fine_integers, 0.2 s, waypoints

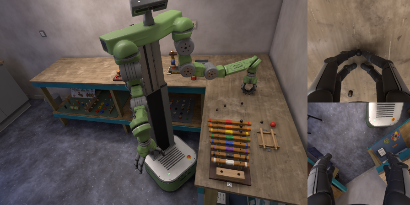R 387 -361 145, 0 0 -100, 0 100 0, 126, tips 18 -74 147, 18 74 147, -18 74 147, -18 -74 147. L 337 602 15, 0 0 -100, 88 47 0, 13, tips 18 14 147, 18 -15 147, -18 -12 146, -18 13 146. Base. Camera 906 -571 955, -68 39 -62, 60 79 -15
38665,-36065,14476,3,-31402,6,12610,1843,-7383,14668,1842,7364,14674,-1842,7364,14673,-1842,-7364,14674,33729,60242,1505,16209,26885,-1,1337,1820,1446,14670,1842,-1491,14672,-1842,-1166,14646,-1842,1263,14627,0,0,0

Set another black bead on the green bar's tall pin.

38686,-36043,14488,3,-31410,2,12610,1843,-7381,14669,1842,7362,14674,-1842,7362,14675,-1842,-7362,14675,33759,60249,1443,16208,26867,-11,0,1820,833,14468,1842,-739,14379,-1842,-733,14396,-1842,832,14376,0,1,-1
